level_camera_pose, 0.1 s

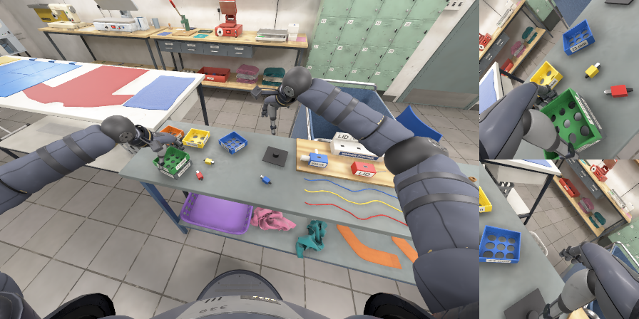R 114 374 524, 0 100 0, -19 1 98, 96, tips 15 -12 123, 21 106 124, 4 106 125, -13 107 122, -28 104 102. L -263 461 418, -5 100 -2, -47 -4 -88, 93, tips 15 10 124, 21 -97 125, 4 -98 125, -12 -98 122, -27 -91 108. Camera 1388, 0 75 66, 100 0 0
R529594381500600500481501598096t500500500i500500500m500500500r500500500l500500500 L434615354495600498453496412093t500500500i500500500m500500500r500500500l500500500

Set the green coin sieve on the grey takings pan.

L434615354495600498453496412078t500484503i500511501m500506500r499500500
